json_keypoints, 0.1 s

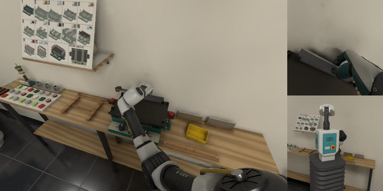R 605 -332 146, 28 -28 -92, 57 -72 39, 0, tips 14 40 124, 24 53 126, 6 54 126, -10 43 56, -22 42 51. Base. Head -28 40. Camera 75 -44 662, 67 -36 -65, -47 -88 1
{"arm": {"points": [572.1, -298.6, 256.5, 599.7, -324.7, 142.2, 611.1, -339.1, 150.0], "thumb": [14.3, 39.9, 123.7], "index": [23.6, 52.8, 125.5], "middle": [6.2, 54.3, 125.7], "ring": [-10.5, 43.0, 55.5], "little": [-22.1, 41.8, 50.7]}, "base": [0.0, 0.0, 0.000], "head": [-0.487, 0.697]}

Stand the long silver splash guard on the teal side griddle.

{"arm": {"points": [565.0, -290.7, 250.0, 599.2, -323.2, 139.2, 610.2, -337.0, 148.4], "thumb": [14.3, 37.9, 123.7], "index": [23.6, 53.8, 125.5], "middle": [6.2, 55.3, 125.7], "ring": [-10.7, 43.3, 55.2], "little": [-21.3, 41.0, 51.3]}, "base": [-0.1, 0.0, 0.000]}
